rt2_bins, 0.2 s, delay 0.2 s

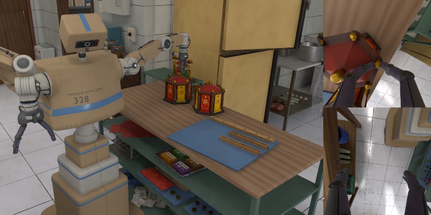R 290 -372 189, 0 0 -100, 0 100 0, 126, tips 0 -74 146, 0 74 147. L -58 814 170, 0 0 -100, -34 94 0, 12, tips 0 16 145, 0 -13 145. Base. Camera 1402 -757 790, -67 63 -38, 68 73 1

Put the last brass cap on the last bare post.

0 128 128 128 128 128 128 0 128 128 128 128 128 128 128 128 127 128 128 128 255 128 128 128 128 128 128 128 128 128
